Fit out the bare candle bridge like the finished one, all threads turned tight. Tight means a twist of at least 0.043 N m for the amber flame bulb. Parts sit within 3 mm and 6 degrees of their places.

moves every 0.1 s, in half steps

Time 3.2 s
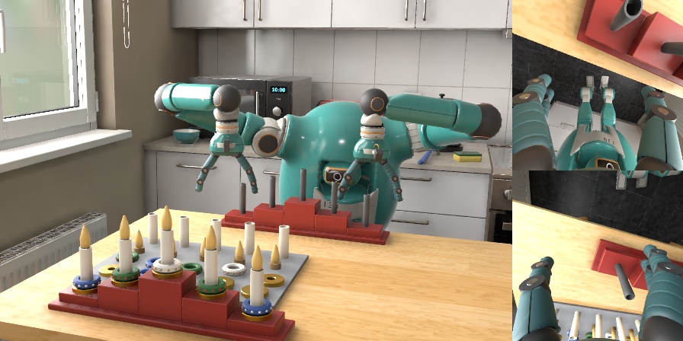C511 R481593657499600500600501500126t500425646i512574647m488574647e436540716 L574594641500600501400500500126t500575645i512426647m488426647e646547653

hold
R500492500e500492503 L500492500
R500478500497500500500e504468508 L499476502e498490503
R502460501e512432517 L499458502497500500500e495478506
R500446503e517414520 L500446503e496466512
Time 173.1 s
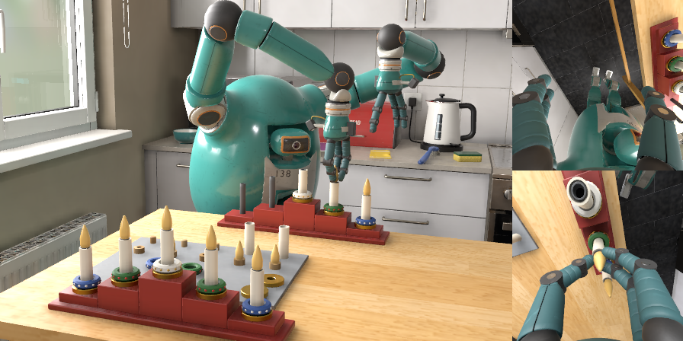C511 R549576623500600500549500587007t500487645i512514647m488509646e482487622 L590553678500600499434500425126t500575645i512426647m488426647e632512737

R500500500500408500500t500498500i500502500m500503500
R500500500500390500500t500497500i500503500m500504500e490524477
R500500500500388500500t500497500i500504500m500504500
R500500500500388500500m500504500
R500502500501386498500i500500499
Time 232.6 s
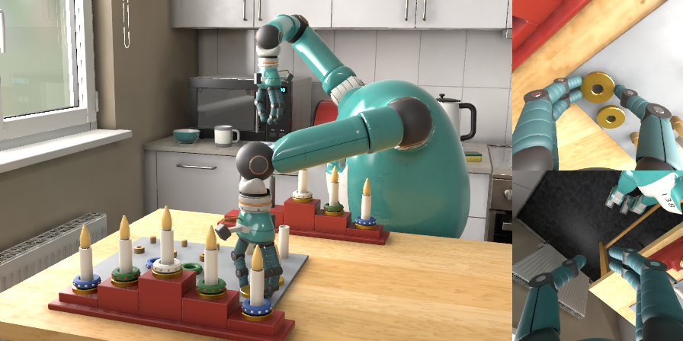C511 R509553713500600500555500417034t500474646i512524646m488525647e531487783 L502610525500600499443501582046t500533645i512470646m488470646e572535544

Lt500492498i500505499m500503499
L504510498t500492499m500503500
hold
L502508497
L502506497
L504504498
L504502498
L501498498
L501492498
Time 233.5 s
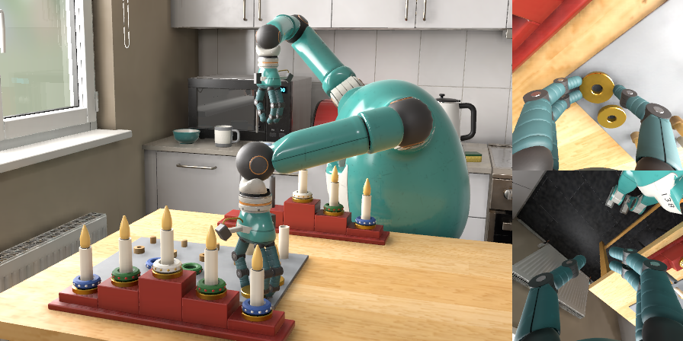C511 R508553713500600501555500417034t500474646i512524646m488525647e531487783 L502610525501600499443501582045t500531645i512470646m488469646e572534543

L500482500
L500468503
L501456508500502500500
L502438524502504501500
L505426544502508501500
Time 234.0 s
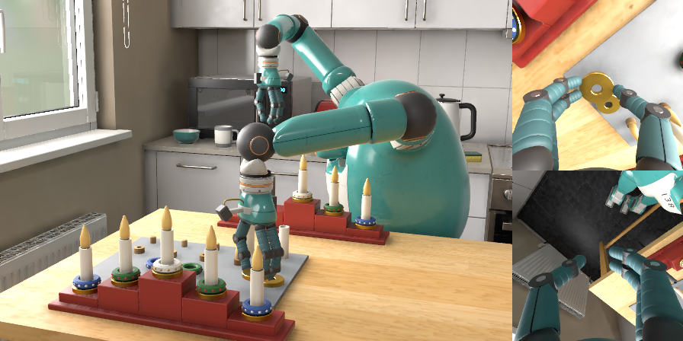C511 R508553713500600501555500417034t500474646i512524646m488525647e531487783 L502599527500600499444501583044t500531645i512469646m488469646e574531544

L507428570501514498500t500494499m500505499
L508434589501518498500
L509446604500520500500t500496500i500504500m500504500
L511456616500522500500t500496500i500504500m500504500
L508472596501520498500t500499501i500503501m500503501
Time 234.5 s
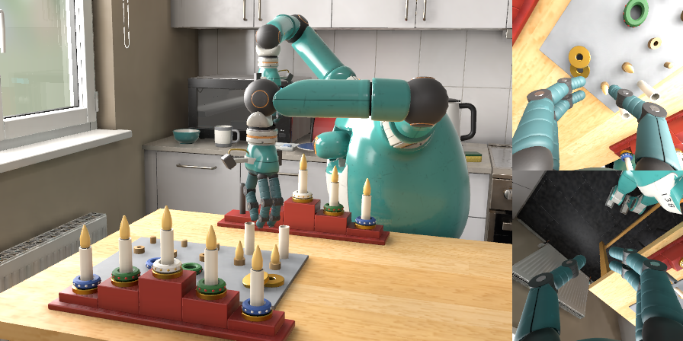C511 R508553713500600501555500417034t500474646i512524646m488525647e531487783 L504583549500600499457501590033t500524645i512475646m488474646e579525544

L504488545t500499500i500501500m500501500
Lt500501501i500500501m500499501
L498502499m500501500
hold
L500500500t500503500i500498500m500499500
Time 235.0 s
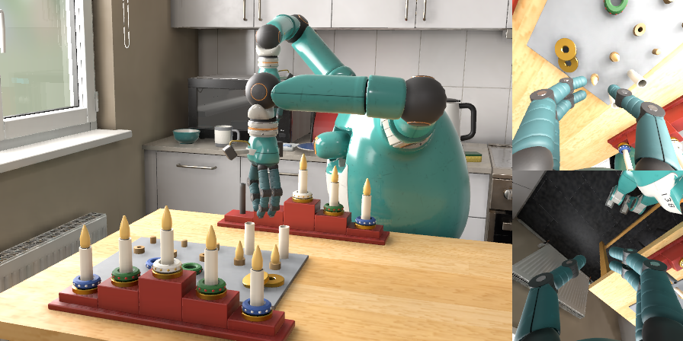C511 R508553713500600501555500417034t500474646i512524646m488525647e531487783 L505581558500600499463501593030t500524645i512477647m488476646e578524544

L499504492501498498500t500511500i500490500m500490500
L496514482502496494500t500514500i500487500m500487500
L491526468503494490500
L486536455504490485500
L485544444504488481500
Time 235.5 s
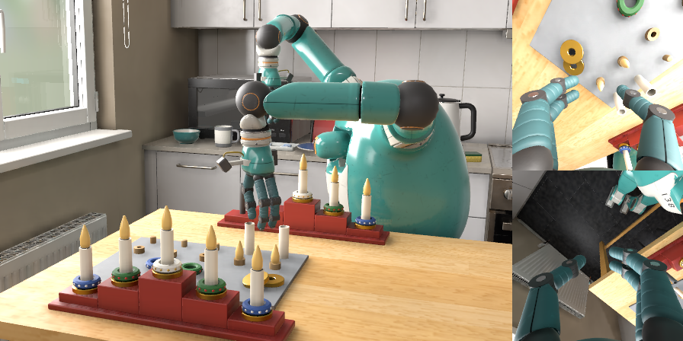C511 R508553713500600500555500417034t500474646i512524646m488525647e531487783 L504586552508600502458501591056t500537646i512464647m488464646e573527544

L481550438507488478500
L483548440506488479500
L485542446503488482500
L488532459501492486500
L493522472500494490500
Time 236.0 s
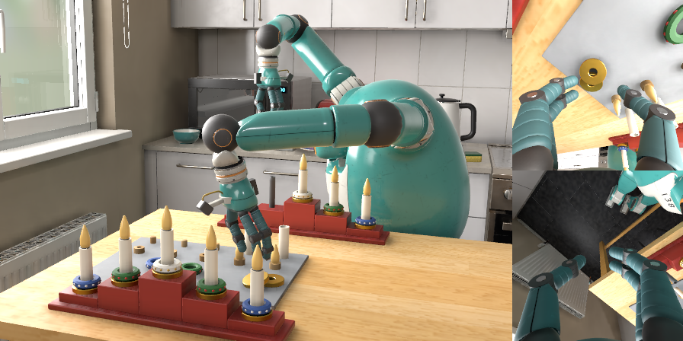C511 R508553713500600501555500417034t500474646i512524646m488525647e531487783 L500597538524597509450505586057t500538646i512464647m488464646e558536548

L496512485
hold
hold
L503514500500500500500
L506528499501500498500
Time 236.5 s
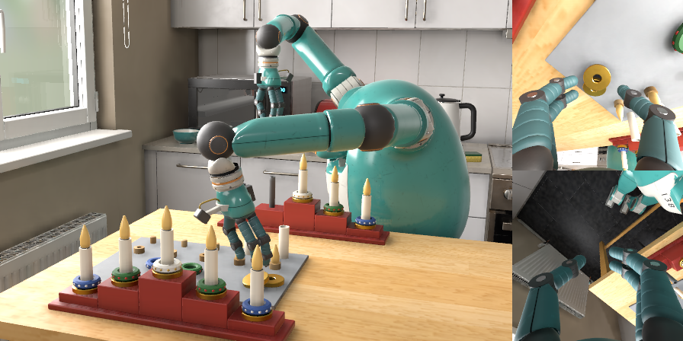C511 R508553713500600500555500417034t500474646i512524646m488525647e531487783 L500600535527596509448506585057t500538646i512464647m488464646e556538549

L509536502
L509534502
L508530503
L506522502
L504512501
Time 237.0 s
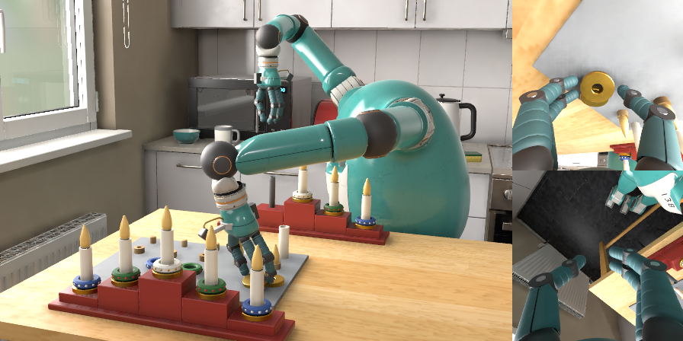C511 R508553713500600501555500417034t500474646i512524646m488525647e531487783 L502609535527596510448506585057t500538646i512464647m488464646e557541548

hold
hold
Lt500496500i500504500m500504500
Lt500488500i500512500m500512500
Lt500488500i500512500
Lt500498500i500502500m500501500
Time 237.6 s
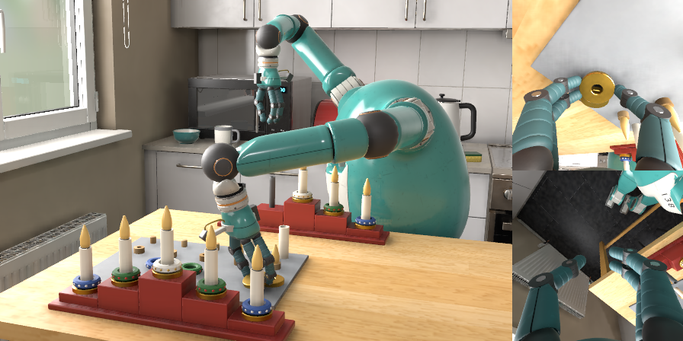C511 R508553713500600501555500417034t500474646i512524646m488525647e531487783 L502609535527596510448506585046t500532646i512469647m488469647e557541548

Lt500496498i500502498m500501499
Lt500494498i500504498m500502499
hold
Lt500494499i500506499m500505499
L497498500
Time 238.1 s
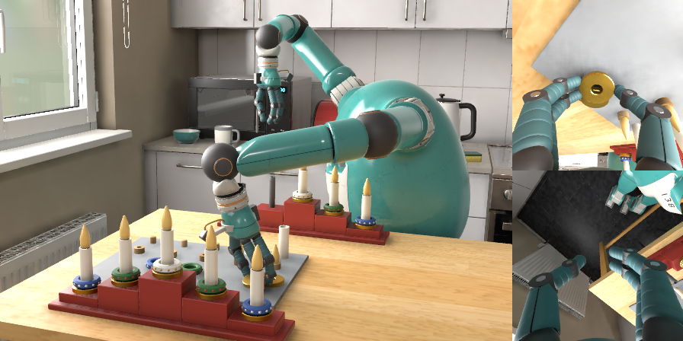C511 R508553713500600501555500417034t500474646i512524646m488525647e531487783 L502609535527596510448506585045t500532645i512469646m488469646e557541548

L497496500
hold
L500496500
L500496500
L498496499
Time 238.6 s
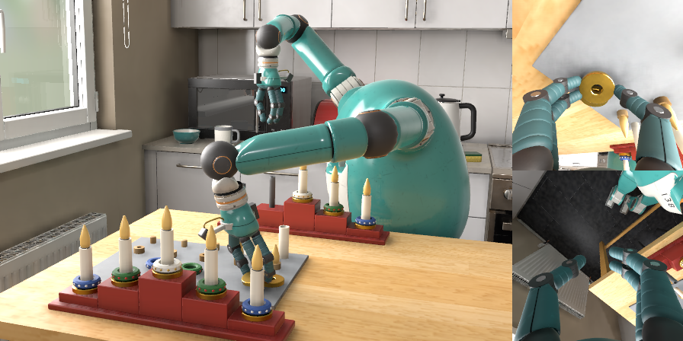C511 R508553713500600501555500417034t500474646i512524646m488525647e531487783 L502608535527596510448506585045t500532645i512469646m488470646e557541548

L498496499
L498494499
L498490499
L496484499
L494480498500500503500
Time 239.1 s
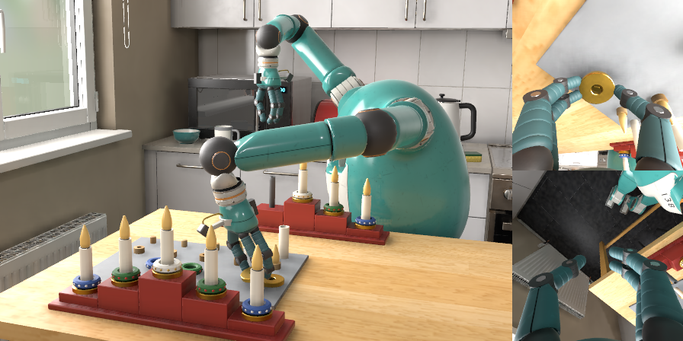C511 R508553713500600501555500417034t500474646i512524646m488525647e531487783 L501605535527596510448506585045t500532645i512469646m488470646e556540548

L494474498498500509500
L497468498495500516500
L498466499490500527500
L501472498488500533500
L501480498491500528500
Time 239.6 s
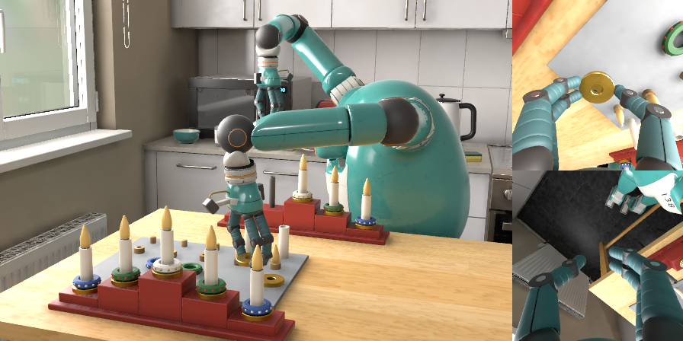C511 R508553713500600501555500417034t500474646i512524646m488525647e531487783 L500598535512599504448503585045t500532645i512469646m488470646e568534545

L500486500494500518500
L499492502498500509500
hold
hold
L501500498
hold
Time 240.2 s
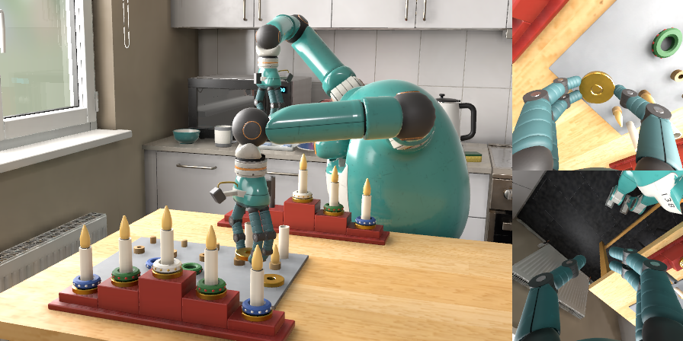C511 R508553713500600501555500417034t500474646i512524646m488525647e531487783 L500596535500600501448499585045t500532645i512469646m488470646e573531544

hold
L500488500
L500472503497500500500
L502454511497502500500
L504444528500506500500
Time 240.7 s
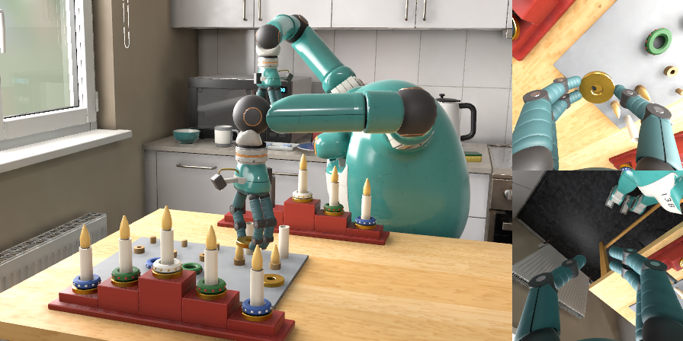C511 R508553713500600501555500417034t500474646i512524646m488525647e531487783 L500588536500600500449500586045t500532645i512469646m488470646e574530544

L507444558500512500500
L510450583500518500500
L511460601500522500500e505478504
L513470612501524498500
L513478615501524498500
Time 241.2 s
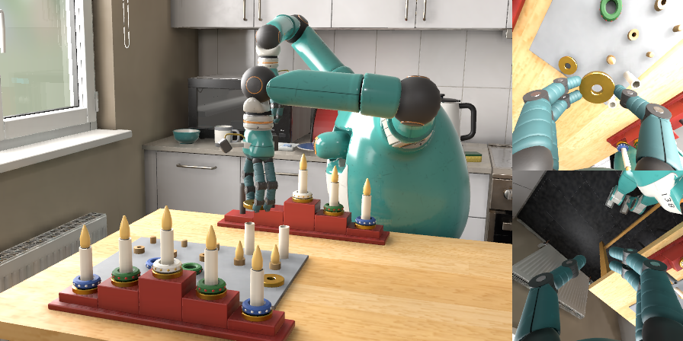C511 R508553713500600501555500417034t500474646i512524646m488525647e531487783 L503577562500600499466500594045t500532645i512469646m488470646e575524545

L513482615500524500500
L515486616501526498500
L515490616501526498500
L514492618501526498500
L514492618501526498500e440498520
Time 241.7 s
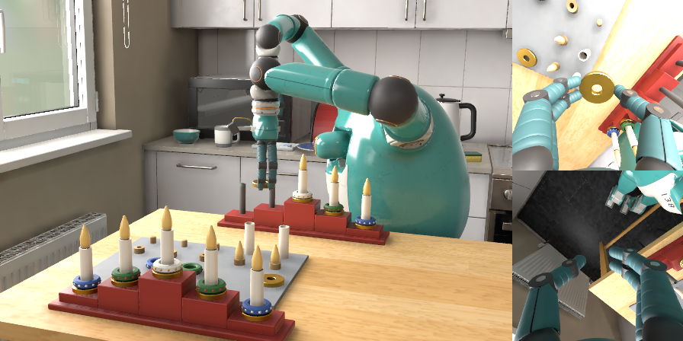C511 R508553713500600501555500417034t500474646i512524646m488525647e531487783 L507574594500600499490501600045t500532645i512469646m488470646e565525547

L514494618502526501500e434496528
L514496618502524501500e426500535
L515498616501524498500e418502543
L513500615501526498500e415500553
L511500606500524500500e421500555
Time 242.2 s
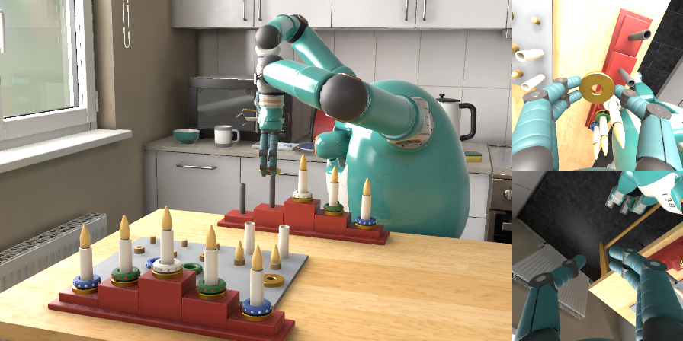C511 R508553713500600501555500417034t500474646i512524646m488525647e531487783 L510573626500600499514501599045t500532645i512469646m488470646e544524558

L511498591500520500500e434496555
L510506563501512498500e454500541
L505504536502506501500
L501504516502504501500
hold
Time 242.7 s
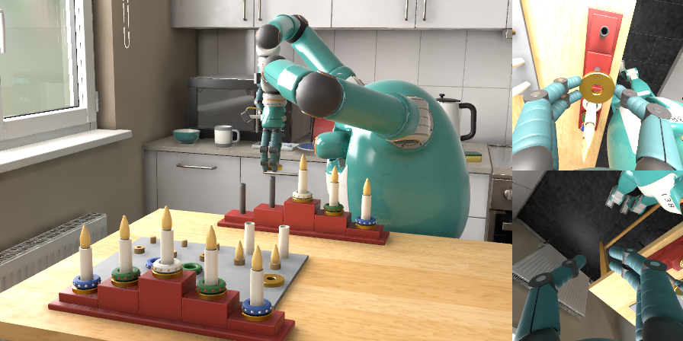C511 R508553713500600501555500417034t500474646i512524646m488525647e531487783 L512574638499600499523501597045t500532645i512469646m488470646e533524568

hold
hold
L501506498
L501514498
L501518498
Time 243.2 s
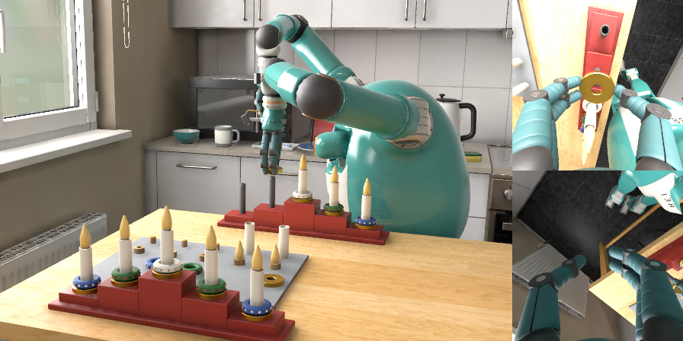C511 R508553713500600501555500417034t500474646i512524646m488525647e531487783 L512576638500600500523500597045t500532645i512469646m488470646e533525567

L501516498
L501514498
L500514500
L500516500
L500522500
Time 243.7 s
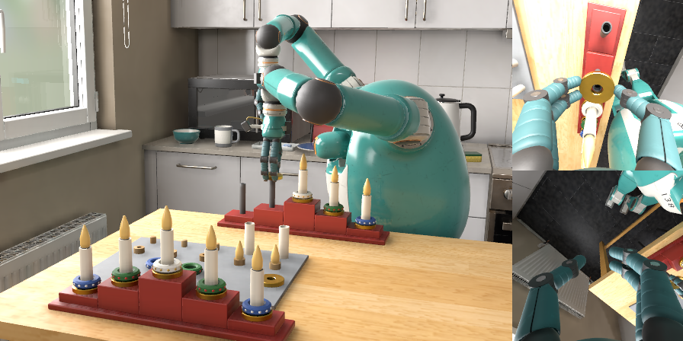C511 R508553713500600501555500417034t500474646i512524646m488525647e531487783 L512580638499600500523500597045t500532645i512469646m488470646e533527567

L500534500
L498546499
L498554499
L500558500
L500546500
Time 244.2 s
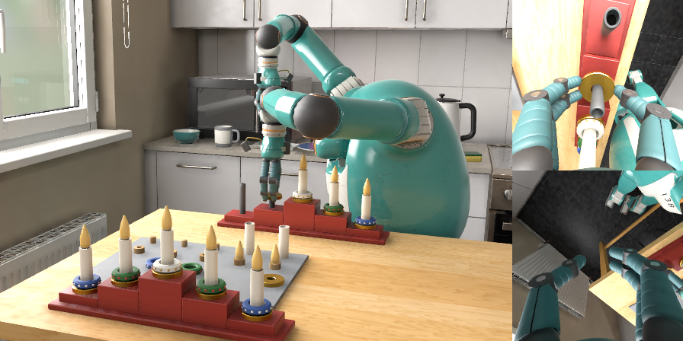C511 R508553713500600501555500417034t500474646i512524646m488525647e531487783 L512593638500600500523500597045t500532645i512469646m488470646e531535566

L500532500
L500518500
L500510500
hold
L500502500
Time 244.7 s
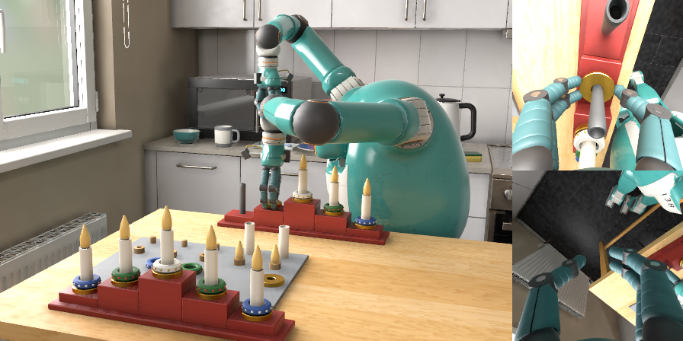C511 R508553713500600501555500417034t500474646i512524646m488525647e531487783 L512598638499600500523500597045t500532645i512469646m488470646e531538566

hold
hold
L500498500t500495499i500504500m500503500
L500492500t500498500i500501500m500501500
L500476500t500501500i500499500m500499500
L498458499498500499500t500502500i500498500m500498500
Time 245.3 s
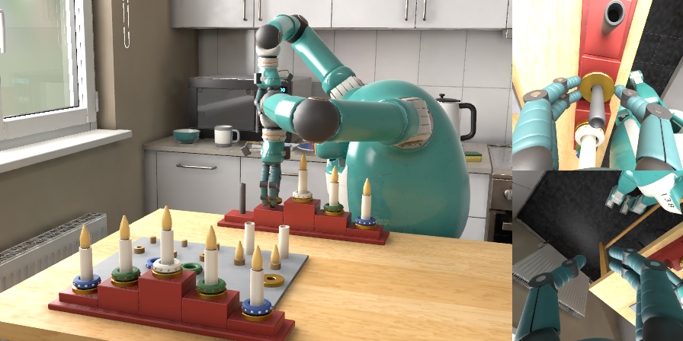C511 R508553713500600501555500417034t500474646i512524646m488525647e531487783 L512594638500600500523500597047t500533646i512468647m488469646e531537566

L499430494t500504500i500497500m500497500e506452502
L500410487t500504500i500495500m500495500
L502412471t500504500
L502430454
L498460433m500498500
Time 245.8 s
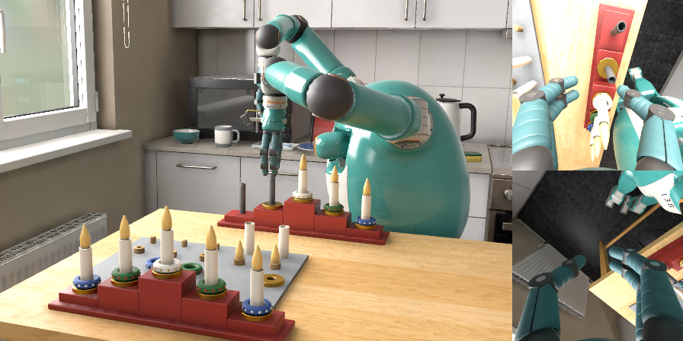C511 R508553713500600500555500417034t500474646i512524646m488525647e531487783 L512573630500600499523501597056t500538646i512464647m488464646e537525563

L498486413
L497500395
L496502382e595498447
L497506378e598494456
L497508378e594494465
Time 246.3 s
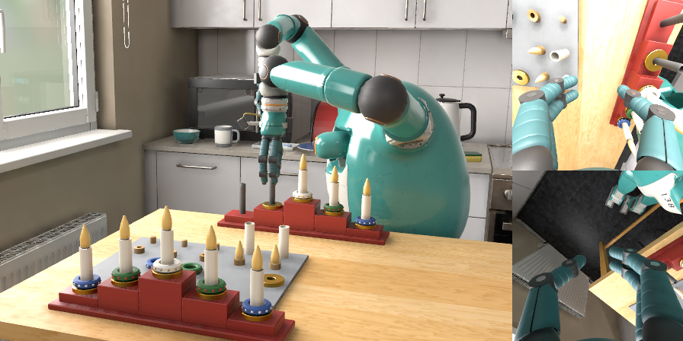C511 R509553713500600500555500417034t500474646i512524646m488525647e531487783 L512574600500600499523501597057t500538646i512463647m488464646e561524549

L497512378
L499518379
L497518380
L497522380
L496530382
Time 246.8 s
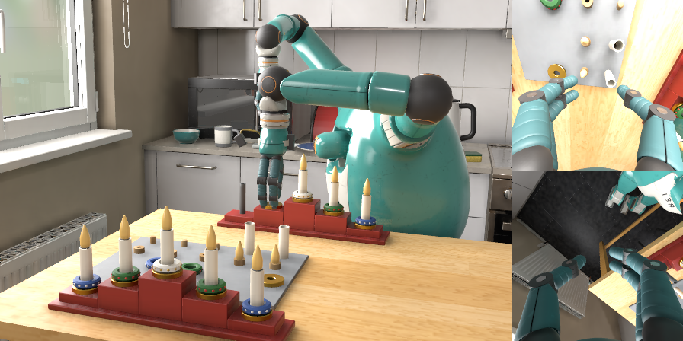C511 R508553713500600500555500417034t500474646i512524646m488525647e531487783 L511579566500600499523500597057t500538646i512463647m488464646e581523544

L495540386
L497550395
L498560406
L499570429
L499576452497500500500
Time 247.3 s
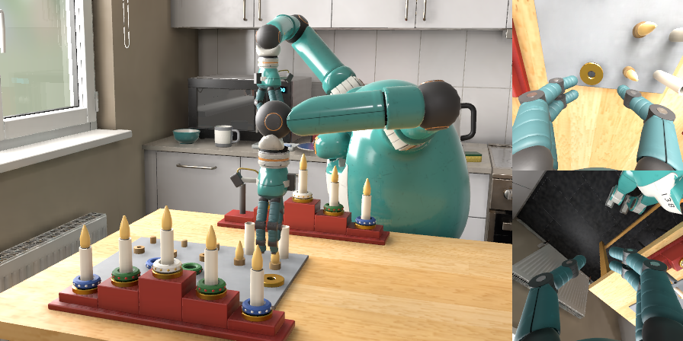C511 R508553713500600500555500417034t500474646i512524646m488525647e531487783 L511595541501600499523501597057t500538646i512463647m488464646e584526543

L499562474
L499544492
L498522499499500502500
hold
hold
hold
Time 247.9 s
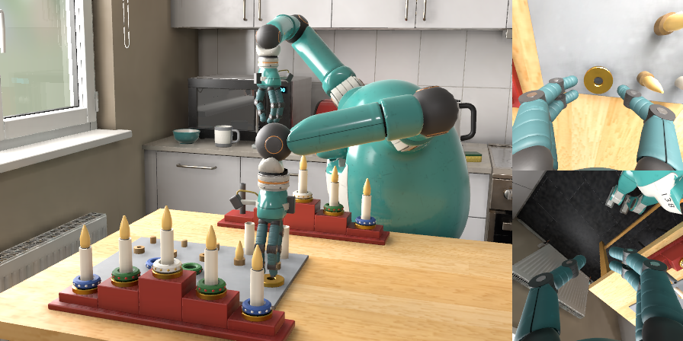C511 R508553713500600501555500417034t500474646i512524646m488525647e531487783 L510603539500600498523502597057t500538646i512463647m488464646e583529543

L500514503
L500530503
L499536502
L500532500e493506500
L500524500e497500500
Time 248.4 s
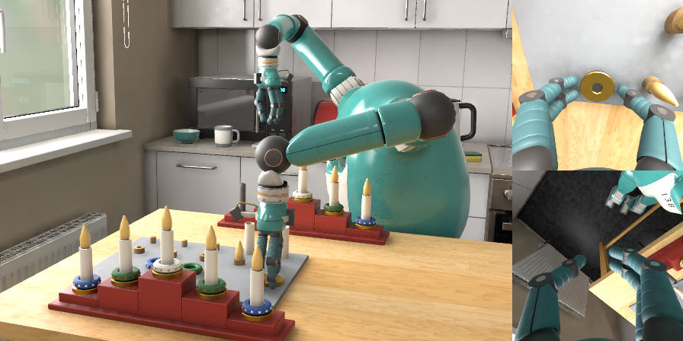C511 R508553713500600501555500417034t500474646i512524646m488525647e531487783 L510610539500600499523501597057t500538645i512463647m488464646e582531542

L500518500
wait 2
Lt500501501
L500518500
Lt500496501i500504500m500504501
Lt500488500i500512500m500512500
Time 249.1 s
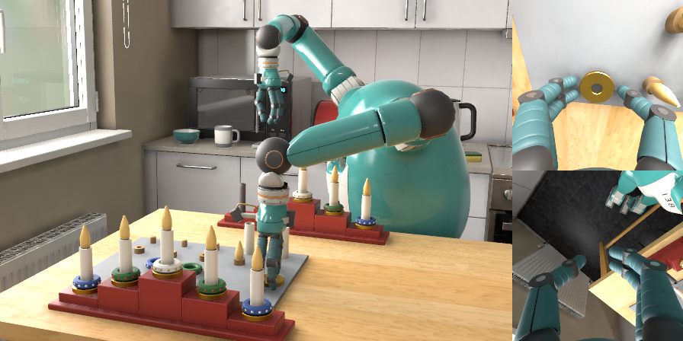C511 R509553713500600500555500417034t500474646i512524646m488525647e531487783 L510610540500600499523501597057t500538645i512463646m488464646e582531542

hold
Lt500488500i500511500m500512500
Lt500496500i500501500m500505500
Lt500498500i500501500m500501500
Lt500494499i500504499m500503499
Lt500493499m500504499
Lt500492499i500504499
L500516497
hold
